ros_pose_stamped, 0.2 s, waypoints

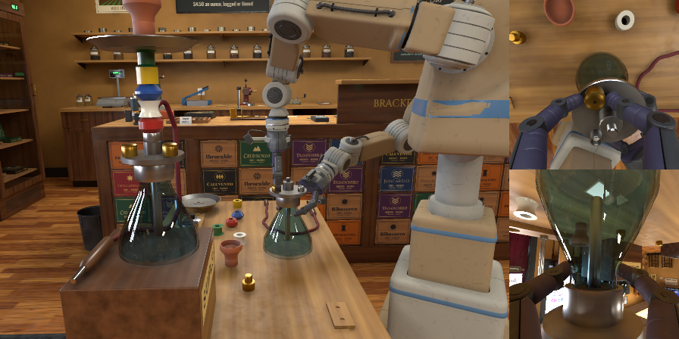R 403 140 121, 30 83 -46, -94 34 0, 48, tips 0 -33 146, 0 33 147. L 422 178 198, 1 0 -100, 51 -86 0, 25, tips 0 22 146, 0 -20 146. Base. Camera -4 1048 462, 48 -85 -22, -87 -49 -1
right_pose: {position: {x: 0.4029, y: 0.1399, z: 0.1209}, orientation: {x: -0.490, y: 0.702, z: 0.297, w: 0.424}}
right_gripper: {position: 0.0485}
right_thumb: {thumb_x: 0.0000, thumb_y: -0.0325, thumb_z: 0.1456}
right_index: {index_x: 0.0000, index_y: 0.0326, index_z: 0.1467}
left_pose: {position: {x: 0.4221, y: 0.1777, z: 0.1976}, orientation: {x: 0.965, y: 0.264, z: 0.003, w: 0.002}}
left_gripper: {position: 0.0253}
left_thumb: {thumb_x: 0.0000, thumb_y: 0.0217, thumb_z: 0.1456}
left_index: {index_x: 0.0000, index_y: -0.0202, index_z: 0.1462}
base: {forward: 0.0000, left: 0.0000, turn_left: 0.000}

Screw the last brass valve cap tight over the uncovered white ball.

right_pose: {position: {x: 0.4027, y: 0.1399, z: 0.1207}, orientation: {x: -0.490, y: 0.701, z: 0.296, w: 0.424}}
right_gripper: {position: 0.0337}
right_thumb: {thumb_x: 0.0000, thumb_y: -0.0087, thumb_z: 0.1381}
right_index: {index_x: 0.0000, index_y: -0.0021, index_z: 0.1353}
left_pose: {position: {x: 0.4221, y: 0.1773, z: 0.1982}, orientation: {x: 0.960, y: 0.281, z: 0.003, w: 0.002}}
left_gripper: {position: 0.0281}
left_thumb: {thumb_x: 0.0000, thumb_y: 0.0226, thumb_z: 0.1456}
left_index: {index_x: 0.0000, index_y: -0.0216, index_z: 0.1462}
base: {forward: -0.0001, left: 0.0001, turn_left: 0.000}
